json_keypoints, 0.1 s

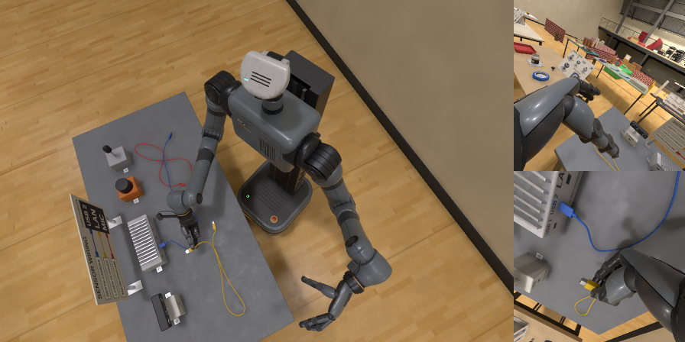R 561 6 99, 47 86 -21, -8 -20 -98, 6, tips 17 34 124, 24 58 125, 6 55 125, -14 43 56. L 418 448 401, 56 -70 -44, -79 -62 -2, 96, tips 17 13 122, 29 -106 123, 6 -107 125, -18 -107 121. Base. Camera 440 322 1287, -24 -27 -93, -67 74 -4
{"right": {"points": [504.9, -96.6, 124.4, 562.2, 8.8, 111.7, 560.3, 3.6, 86.3], "thumb": [16.6, 33.6, 124.1], "index": [24.4, 57.5, 125.4], "middle": [5.6, 54.7, 125.1], "ring": [-13.6, 43.3, 56.1]}, "left": {"points": [350.8, 531.5, 453.8, 372.7, 411.7, 399.7, 463.8, 483.5, 401.9], "thumb": [16.8, 12.6, 122.0], "index": [29.1, -106.0, 123.5], "middle": [5.6, -106.9, 124.6], "ring": [-18.0, -107.0, 121.0]}, "base": [0.0, 0.0, 0.000]}

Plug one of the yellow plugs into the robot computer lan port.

{"right": {"points": [505.1, -95.6, 125.2, 562.2, 9.3, 109.5, 560.7, 5.3, 90.0], "thumb": [18.7, 52.1, 117.7], "index": [23.4, 46.6, 121.4], "middle": [5.6, 45.6, 120.8], "ring": [-13.4, 43.3, 56.0]}, "left": {"points": [348.9, 532.5, 453.5, 371.0, 412.7, 399.5, 462.0, 484.5, 401.7]}, "base": [-0.1, 0.0, -0.052]}
